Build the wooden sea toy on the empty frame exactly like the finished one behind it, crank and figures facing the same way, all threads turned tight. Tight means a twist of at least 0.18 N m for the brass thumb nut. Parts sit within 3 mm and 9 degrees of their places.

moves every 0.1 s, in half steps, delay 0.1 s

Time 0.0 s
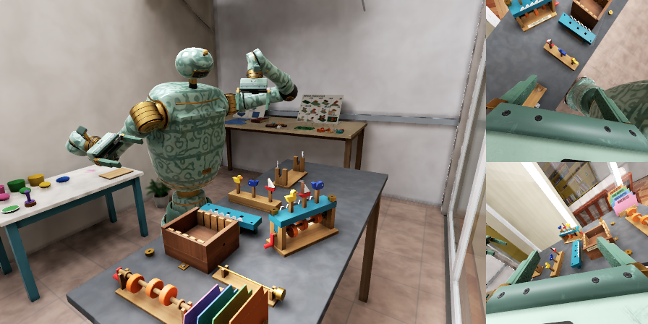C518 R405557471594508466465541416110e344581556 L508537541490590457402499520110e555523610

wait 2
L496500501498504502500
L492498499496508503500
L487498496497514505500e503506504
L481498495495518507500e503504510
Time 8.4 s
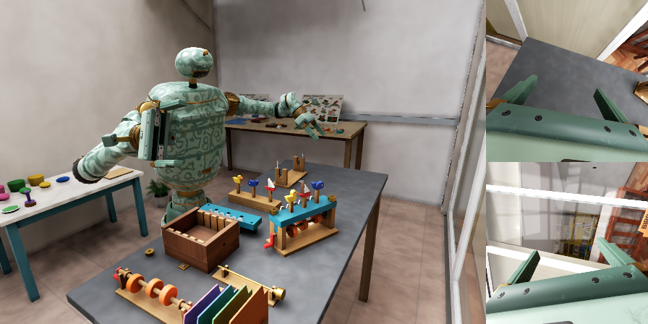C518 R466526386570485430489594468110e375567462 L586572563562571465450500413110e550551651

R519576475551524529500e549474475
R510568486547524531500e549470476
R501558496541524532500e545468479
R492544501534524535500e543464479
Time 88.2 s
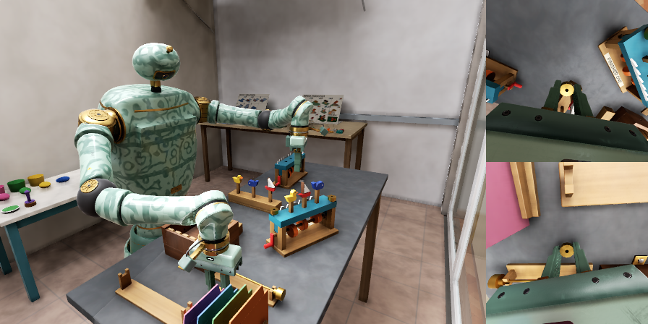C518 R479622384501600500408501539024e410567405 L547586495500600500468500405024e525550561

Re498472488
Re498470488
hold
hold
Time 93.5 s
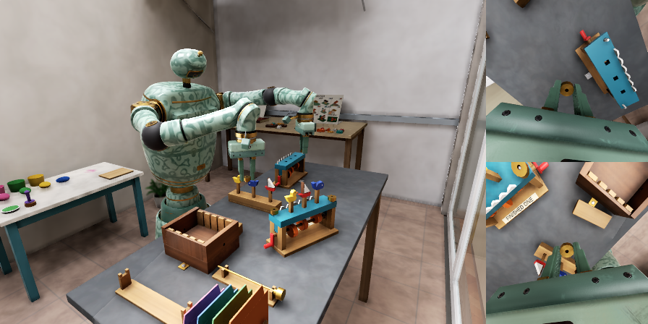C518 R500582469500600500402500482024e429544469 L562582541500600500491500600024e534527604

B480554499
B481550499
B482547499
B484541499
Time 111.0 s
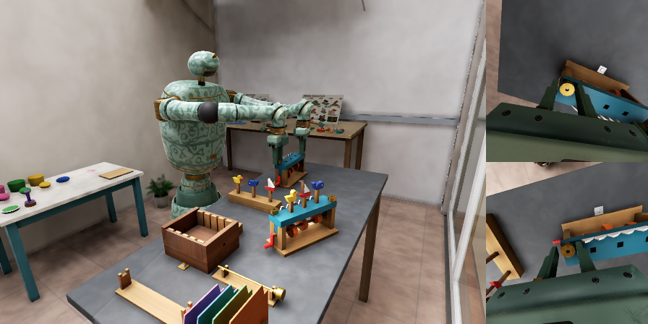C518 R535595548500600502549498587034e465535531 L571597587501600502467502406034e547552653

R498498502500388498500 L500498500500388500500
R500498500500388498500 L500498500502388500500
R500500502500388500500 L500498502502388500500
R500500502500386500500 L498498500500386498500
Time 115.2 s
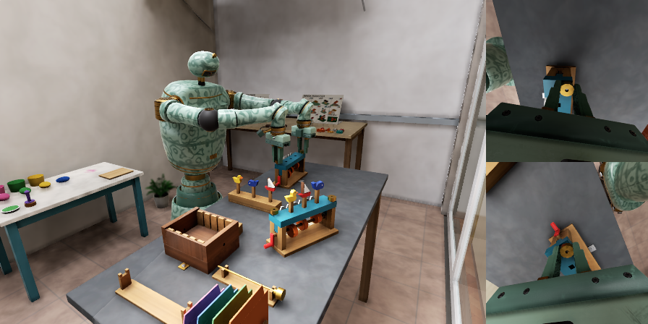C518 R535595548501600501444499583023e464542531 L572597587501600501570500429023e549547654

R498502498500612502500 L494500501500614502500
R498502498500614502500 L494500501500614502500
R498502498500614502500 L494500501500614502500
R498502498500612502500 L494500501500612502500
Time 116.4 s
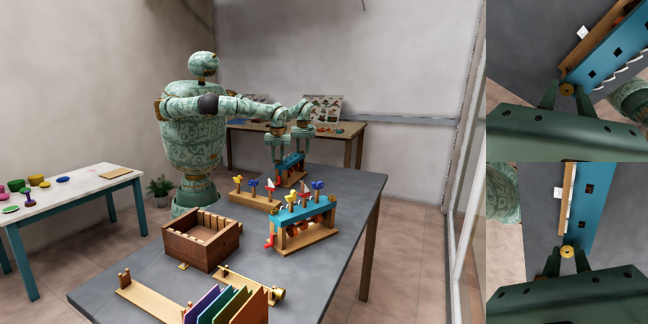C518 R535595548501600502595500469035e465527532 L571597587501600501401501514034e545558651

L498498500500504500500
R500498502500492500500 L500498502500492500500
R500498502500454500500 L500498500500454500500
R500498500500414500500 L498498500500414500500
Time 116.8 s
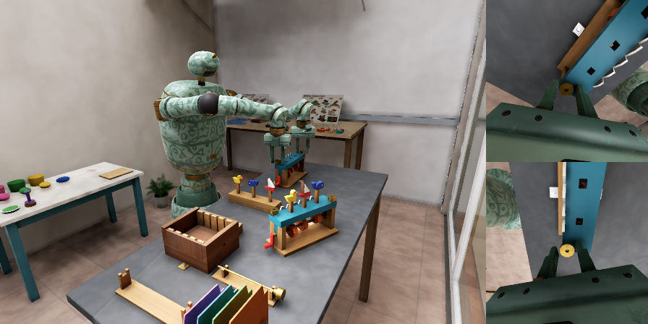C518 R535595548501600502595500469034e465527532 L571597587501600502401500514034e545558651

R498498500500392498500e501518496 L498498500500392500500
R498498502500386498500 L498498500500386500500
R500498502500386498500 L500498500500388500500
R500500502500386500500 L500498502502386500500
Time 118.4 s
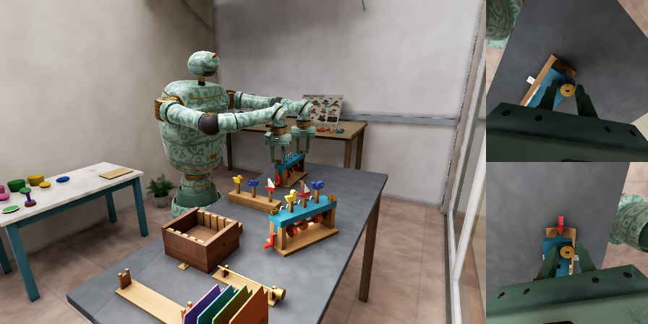C518 R535595548501600502403500526034e464547532 L571597587500600502600500492034e549544654

R500498500500388498500 L498498500500388500500
R500500500500388498500 L498498502500388498500
R500498502500386498500 L498498502500386498500
R498498502500388498500 L500498500500388500500
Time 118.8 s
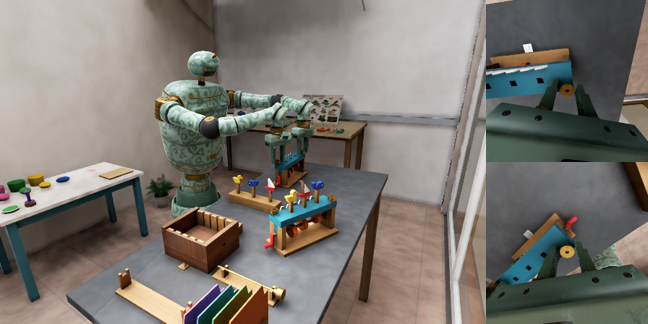C518 R535595548500600502415502448034e465551533 L571597587501600502575498566034e549540655

R498498500500386498500 L500498500500386500500
R498500500500388498500 L500498500500388500500
R500498502500388498500 L498498500500388500500e499474496
R500498502500394498500 L498498500500394500500
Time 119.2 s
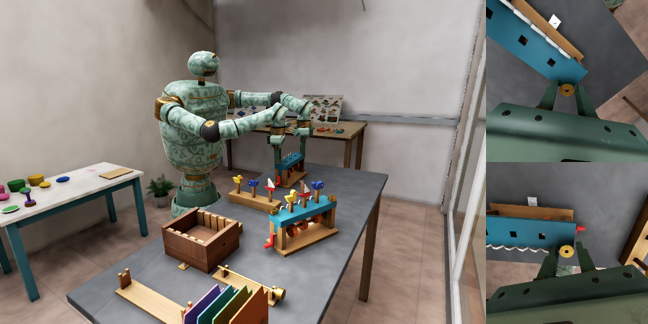C518 R535595548500600502479502402034e465555535 L571597587500600502504498600034e549536654

R500500500500432498500 L498498500500432500500
R498500500500474500500 L498500500500474500500
hold
R500498502498500500480 L500498502500500498480
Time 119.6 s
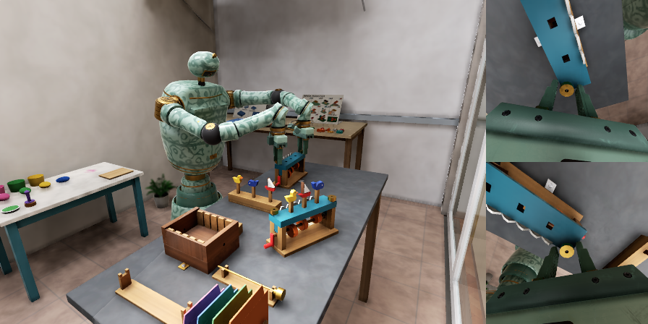C518 R535595548500600502520502402034e465558536 L571597587500600502463498593034e549533654

hold
hold
R498498500
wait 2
R498498500500546500500 L498498502500546502500
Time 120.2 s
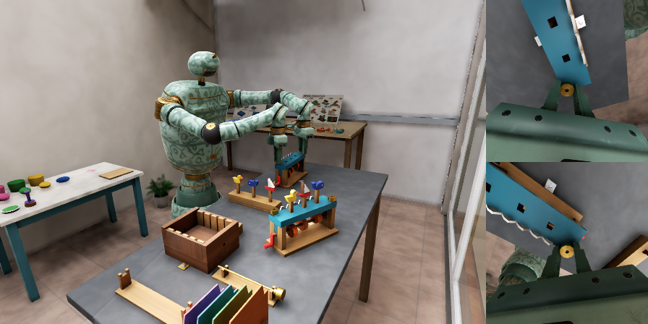C518 R535595548500600502519502402025e465558536 L571597587501600502463499593025e549533654

R498498500500590500500 L498498502500590502500
R498498500500612500500 L498498502500612502500
R498500500500612502500 L498498500500612500500
R498500500500612502500 L498498500500612500500
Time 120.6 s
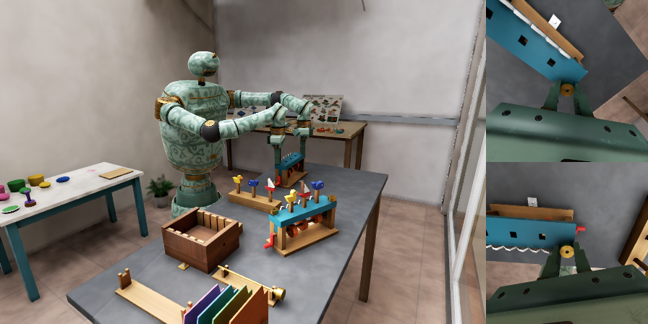C518 R535595548501600502460502409025e465555535 L571597587500600502524498597025e549536655

R498500500500612502500 L498498500500612502500
R498500500500614502500 L498500500500614502500
R498500500500614502500 L498500500500614502500
R498500500500614502500 L498500500498614500500e500514502
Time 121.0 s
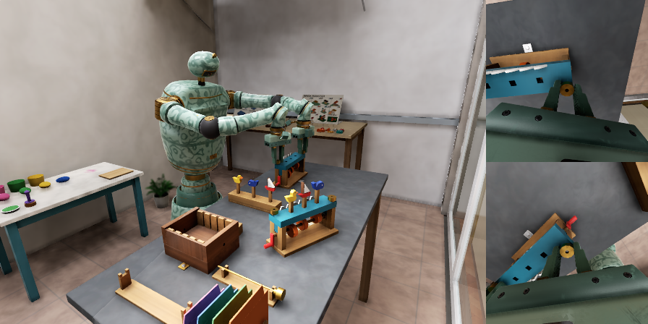C518 R535595548501600502406501466025e464550533 L571597587501600502587498550025e549541655

R498500500500612502500 L498500500498612502500
R498500500500612502500 L496500501500614502500
R498500500501612504500 L496500501500612502500
R498500500501614504500 L496500501500612502500
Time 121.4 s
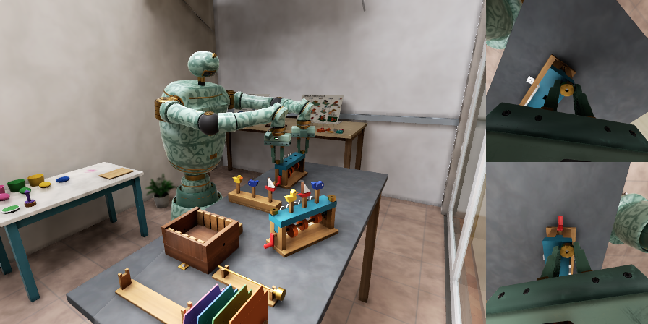C518 R535595548501600502410500545025e464546531 L571597587501600502596500471025e549544655

R498500500500614502500 L496500501500614502500
R498500500500612502500 L496500501500614502500
R498500500500612502500 L496500501500614502500
R498500498500612502500 L496500501500612502500
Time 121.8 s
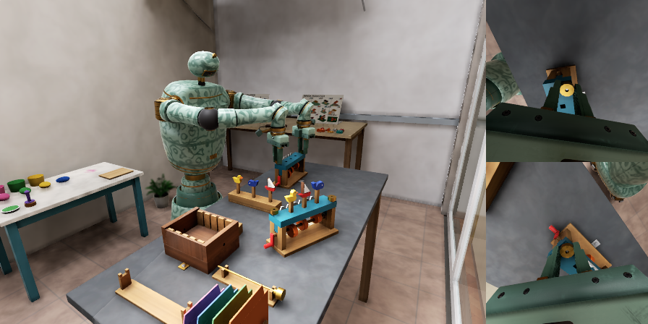C518 R535595548501600502471498596025e464541531 L572597587501600502546501411025e548548654

R498502498500614502500 L496500501500614502500
R498502498500614502500 L494500501500614502500
R498502498498614502500 L494500501500614502500
R497502496498612502500 L494500503500612502500
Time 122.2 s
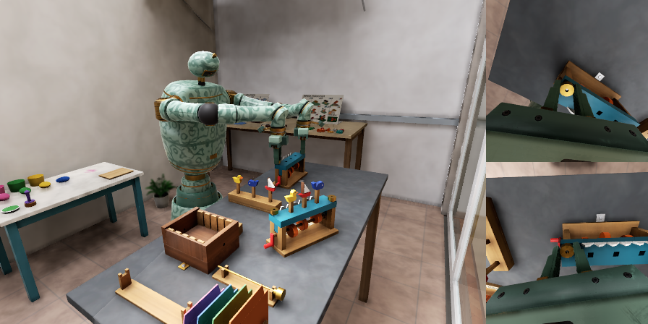C518 R535595548501600502549498587025e464536531 L572597587501600501467502406025e547552653

R497502496498614502500 L494500503500614502500
R497502496498612502500 L494500503500612502500
R497502496498612502500 L494500503500612502500
R497502494498612502500 L496500503500614502500
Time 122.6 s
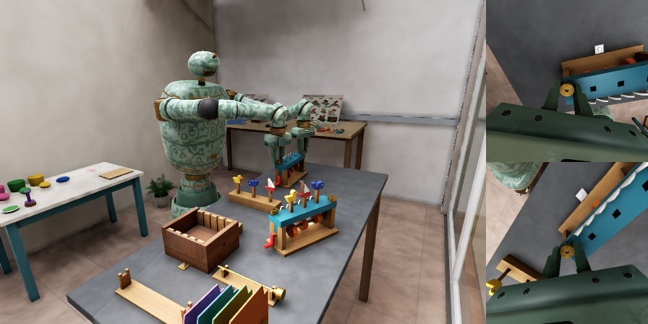C518 R535595548501600503594499534025e465531531 L572597587501600501413502450025e546555652

R497502494498606502510 L496500503500606502510
R495502495496568503509 L496500503500568502509
hold
R500498502500504500500
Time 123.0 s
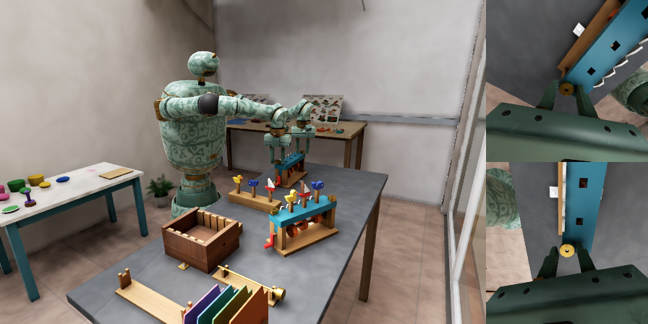C518 R535596548500600502593500464034e465527532 L571598587501600501402500518034e545558651

R500498502500492500500 L498498500500492500500
R498498502500454500500 L498498500500456500500
R498498502500414500500 L498498500502414500500
R500498500500392498500 L500500500502392500500
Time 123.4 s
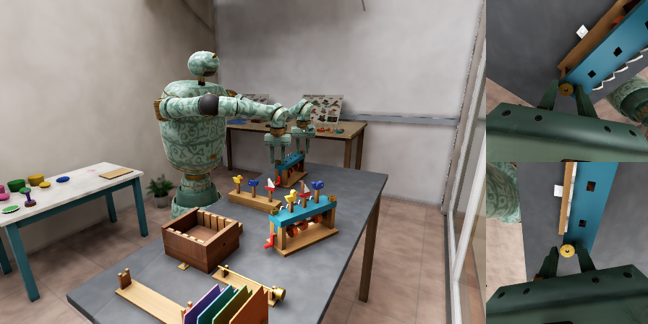C518 R535595548500600502597500476034e465528532 L571597587500600501400500507034e545558651

R500498500502388498500e497520494 L500498500500388500500
R498498502502388500500 L498498502500386498500
R500498502500386498500 L498498502500386498500
R500500502500386498500 L498498500500386500500
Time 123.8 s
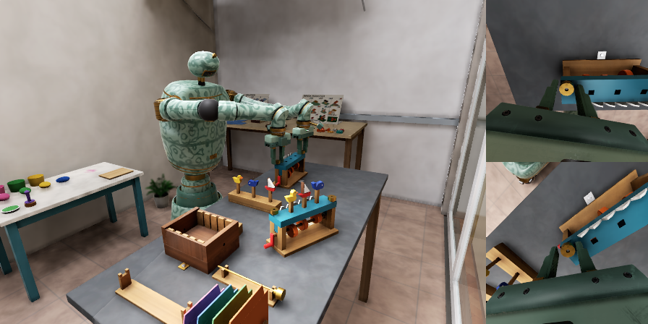C518 R535595548500600502586499552034e465532531 L571598587501600502425501434034e546554653

R500500500500388498500 L500498500500388500500
R498500500500388500500 L500498500502388500500
R498498500500388498500 L498500502502388500500
R498498502500386498500 L498498500500386500500
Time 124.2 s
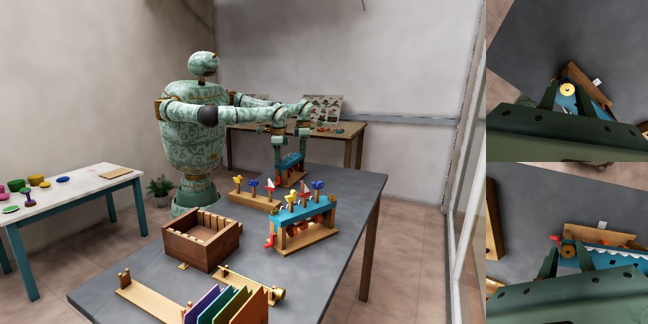C518 R535595548500600502511498599034e464538531 L571598587500600502507502400034e547551653

R500500500500386498500 L500498502500386500500
R500500502500388500500 L500498500500388500500
R500498502500388500500 L500498500500388500500
R498498502500386498500 L498498500500388500500
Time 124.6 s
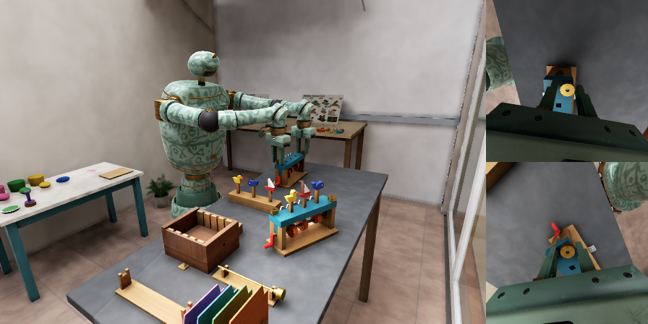C518 R535596548500600502435498576034e464543531 L571598587500600501577501436034e548547654

R498498502500388498500 L498498500502388500500
R498500500500388498500 L498498500502388500500
R500498502500388498500 L500498500500386498500
R500498502500388498500 L500498502500386498500
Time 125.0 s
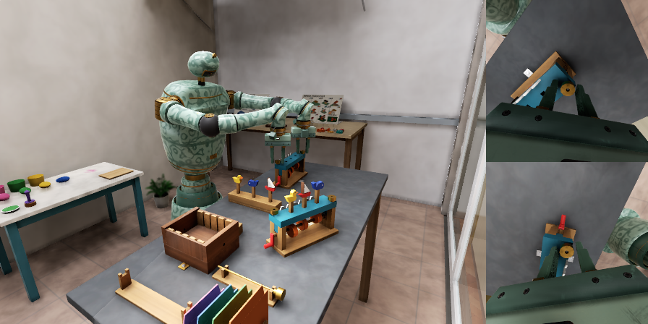C518 R535596548500600502400500506034e464548532 L571598587500600502599500512034e549544654

R500498502500388498500 L498498502500388500500
R500498500500388498500 L498498502500388500500
R498500500500388498500 L500498500500388500500
R498498500500386498500 L500498500500388500500
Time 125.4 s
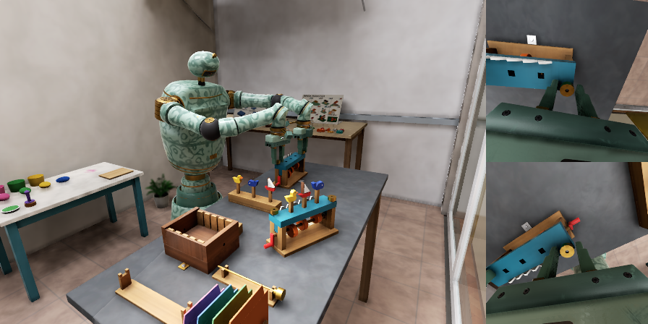C518 R535595548500600502427502432034e465552533 L571598587501600502560498580034e549540655

R500498502500386498500 L498498500500388500500e500472498
R500498502500386498500 L498500500500386500500
R498500500500396500500 L500498500500394498500
R498500500500434500500 L500498500500432498500
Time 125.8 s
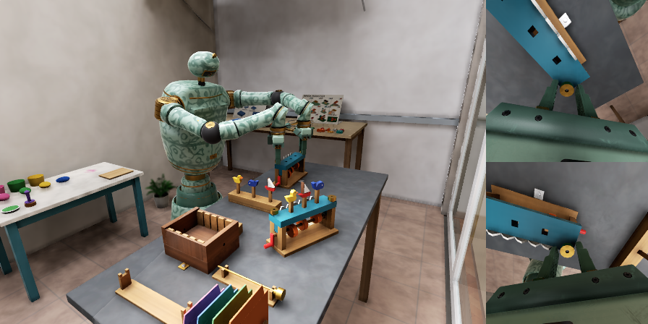C518 R535595548501600502490502401034e465556535 L571598587500600502493498600034e549535654

R500500502500474500500
hold
R500498500500500498481 L498498502500500500481
hold
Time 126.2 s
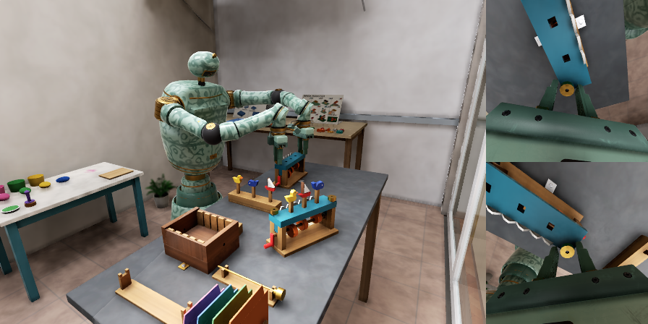C518 R535596548500600502519502402032e466558536 L571598587501600502464499593034e549533654

R498498500
hold
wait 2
R498498500498546502500 L498498502500546502500
R498498500498592502500 L498498502500592502500
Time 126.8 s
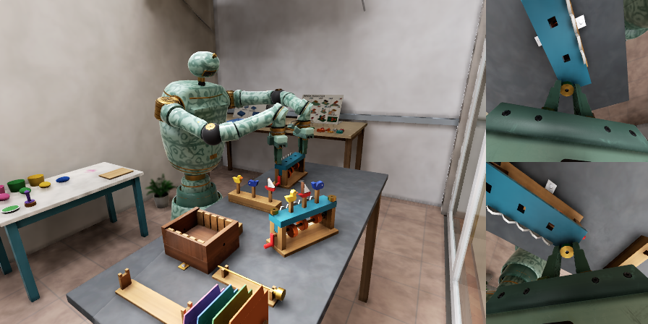C518 R535596548501600502517502401024e465558536 L571598587501600502466499594023e549533654

R498498500500612502500 L498498502500612500500
R496498501500614502500 L498498500500614500500
R496500501500614502500 L498498500500614502500
R496500503500614502500 L498500500500614502500
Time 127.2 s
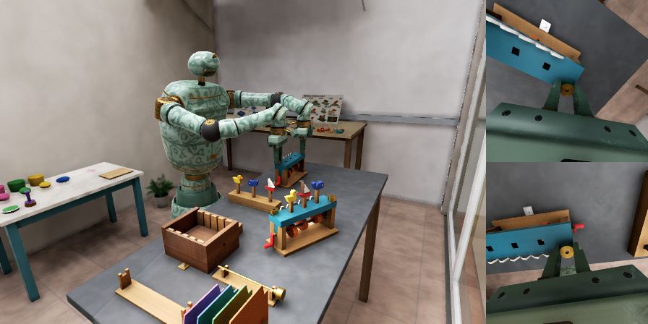C518 R535595548501600502441502419024e465554534 L571598587501600502543498590023e549537655

R496500503500614502500 L498500500500614502500
R498500502500614502500 L498500500500614502500
R498500502501614504500 L498500500498614502500
R498500502501614504500 L498500500498616502500
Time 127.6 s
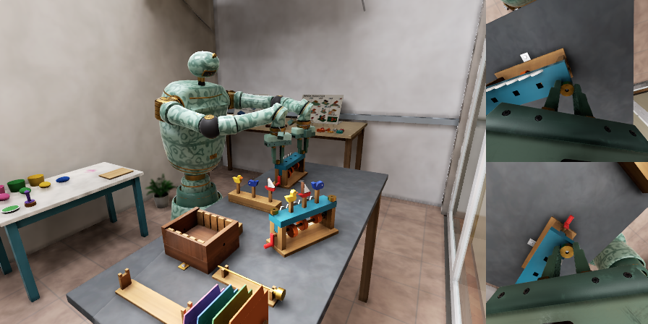C518 R535595548501600501401501488024e464549532 L571598587501600502595499530023e549542655

R498500502500614502500 L496500501500614502500
R498500502500614502500 L496500501500614502500e498512498
R498500502500614502500 L496500501500614502500
R498500502500614502500 L496500501500614502500
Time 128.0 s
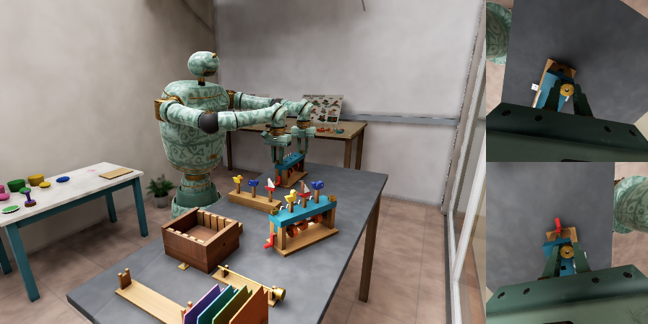C518 R535595548501600501417500556024e464545531 L571598587501600502592500460023e549546654

R500500500500614502500 L496500501500614502500
R500500500500614502500 L496500501500616502500
R500500500500614502500 L496500501500614502500
R500502498500608502500 L496500501500608502500
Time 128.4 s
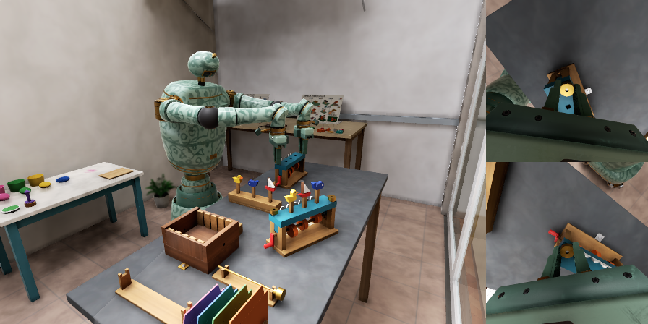C518 R535595548501600502484499599024e464540531 L572598587501600501533501406023e548549654

R500502498500588500500 L496500501500588502500
R500502498500564500500 L494500501500566502500
R500502498500552500500 L494500503500552502500
R499502496500550500500 L496500503500550502500
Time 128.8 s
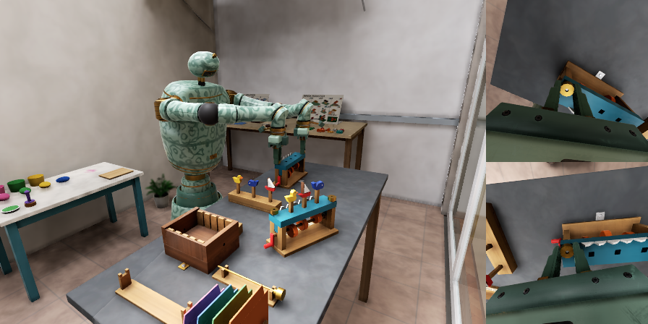C518 R535595548500600502546498589023e465536531 L572598587501600501470501404023e547552653

R499502496498550500500 L496500503500550502500
R499502496498548502500 L496500503500548502500
R499502496498548502500 L496500503500548502500
R499502496498548500500 L494500503500548502500
